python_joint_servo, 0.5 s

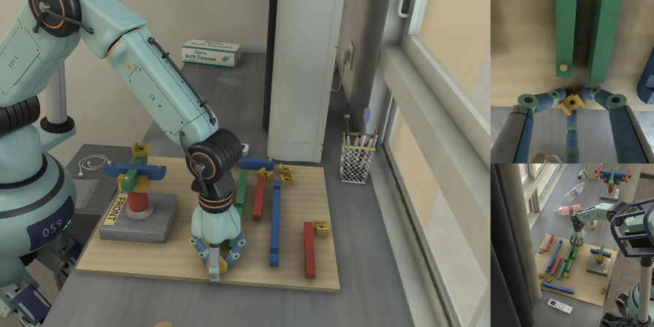R joints 4 30 93 1 46 3, 511 -34 827, 1 0 -100, 99 -13 1, 32, tips 0 -20 147, 20 11 147, -25 14 147. Torso joints 186. Base. Camera 801 -591 1466, -33 77 -54, 91 41 3
arm.servo_j([0.066, 0.523, 1.628, 0.024, 0.796, 0.046])
arm.gripper.move(0.032)
arm.move_thumb(0.000, -0.020, 0.147)
arm.move_index(0.020, 0.011, 0.147)
arm.move_middle(-0.025, 0.014, 0.147)
torso.move(0.186)
base.move(0.000, 0.000, 0.000)

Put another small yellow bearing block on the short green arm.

arm.servo_j([0.067, 0.527, 1.625, 0.020, 0.797, 0.048])
arm.gripper.move(0.010)
arm.move_thumb(0.000, -0.015, 0.146)
arm.move_index(0.013, 0.007, 0.145)
arm.move_middle(-0.021, 0.012, 0.146)
